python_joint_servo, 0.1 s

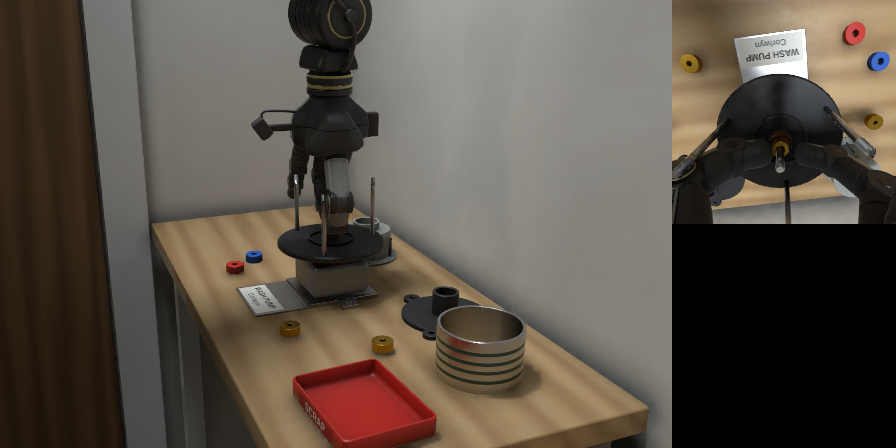R joints 9 27 3 117 -1 35 -70, 628 -57 96, 1 2 -100, 43 90 2, 21, tips 0 -23 158, 30 125 157, 0 21 160, -30 125 157. Torso joints 517. Camera 51 -839 409, 57 76 -31, 80 -60 0
arm.servo_j([0.150, 0.471, 0.051, 2.047, -0.011, 0.618, -1.227])
arm.gripper.move(0.021)
arm.move_thumb(0.000, -0.023, 0.158)
arm.move_index(0.030, 0.125, 0.157)
arm.move_middle(0.000, 0.021, 0.160)
arm.move_ring(-0.030, 0.125, 0.157)
torso.move(0.517)

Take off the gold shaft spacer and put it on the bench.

arm.servo_j([0.151, 0.470, 0.051, 2.048, -0.011, 0.617, -1.227])
arm.gripper.move(0.011)
arm.move_thumb(0.000, -0.018, 0.158)
arm.move_index(0.030, 0.126, 0.156)
arm.move_middle(0.000, 0.016, 0.160)
arm.move_ring(-0.030, 0.124, 0.158)
